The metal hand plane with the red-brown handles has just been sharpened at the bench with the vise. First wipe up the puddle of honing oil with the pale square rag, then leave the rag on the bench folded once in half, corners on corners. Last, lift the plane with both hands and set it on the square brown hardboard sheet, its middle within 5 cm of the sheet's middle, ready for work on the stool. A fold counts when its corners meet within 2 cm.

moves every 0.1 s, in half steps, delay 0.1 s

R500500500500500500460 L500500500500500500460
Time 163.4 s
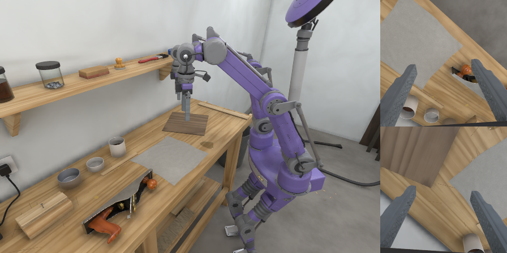C531 R484617537500600500517500402080e584574530 L496600445500600500517500402080e583582443

R504504496500498500500 L500504498500504500500
R507510491500496500500 L498512496500512500500
R514518480500492500500 L497524494500524500500
R523528469500488500500 L495538491500536500500
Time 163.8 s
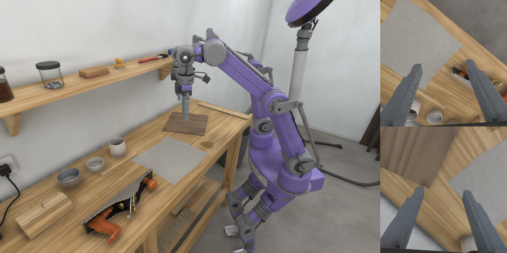C531 R485619535500600500520500402049e586573530 L496602445500600500511500401056e585581443

R532536460500486500500 L492550487500548500500
R537544454500482500500 L492558485500556500500
R539548451500480500500 L492562483500562500500
R539548449500480500500 L492564483500564500500
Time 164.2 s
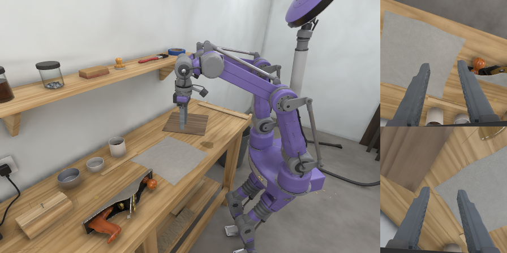C531 R491626528500600500529500404040e594571529 L494611442500600500479500402040e591577442

R539548449500480500500 L490564485500562500500
R539548449500480498500 L490564483500562500500
R539548449500480498500 L492564483500564500500
R539548449498480500500 L492564483500564500500
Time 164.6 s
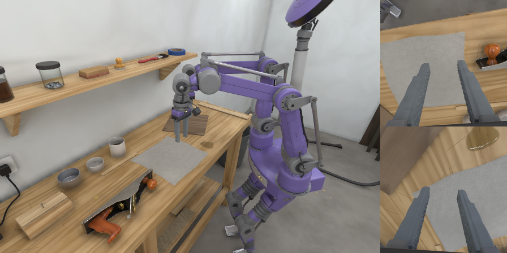C531 R499637517500600501544501410040e603569529 L492625439500600500437500423040e594576441

R539548449498480500500 L492562485500562500500
R539548449500480500500 L490564483500562500500
R539548449500480500500 L490564483500562500500
R539548449500480498500 L490564483500564500500
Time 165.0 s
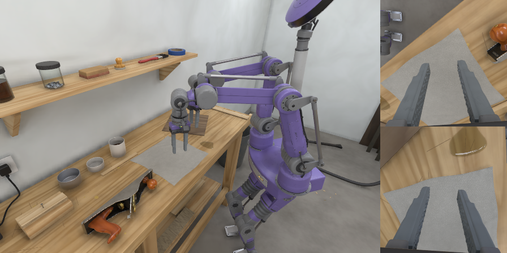C531 R508647505499600500557501418040e608568530 L491640435500600500408500460040e594576440

R539548449500480498500 L492564483500564502500
R539548449498480500500 L490564483500562502500
R540546449498480500500 L490564483500562500500
R541546451500482498500 L492564485498564500500
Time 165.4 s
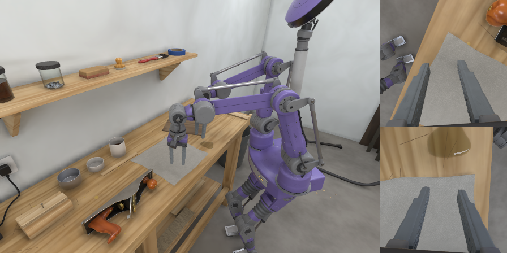C531 R516658494500600500569501427040e610568531 L488654431500600500400500507040e592577439

R535544454500482498500 L492558485498558500500
R529540458500484500500 L492550487500550500500
R525530469498488500500 L495540489500538500500
R518520480498492500500 L497528492500526500500
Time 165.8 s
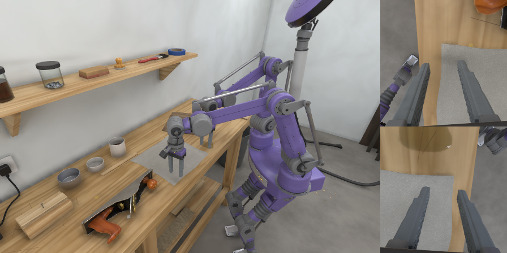C531 R524668484500600501578501437040e608568532 L487667428500600500412500548040e587580438

R509510489 L498514496500516500500
R504504496500498500500
hold
R500500500
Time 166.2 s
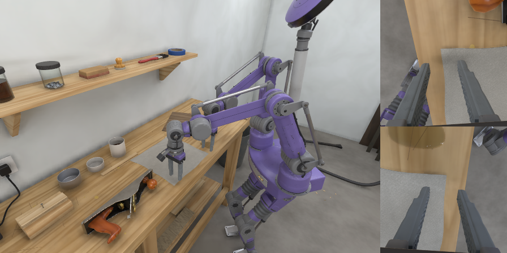C531 R526670481499600500580500440040e608569532 L486670427500600500420500560040e586581438

hold
R500506500 L500506500
R500514502 L500516498
R502524502 L500526496
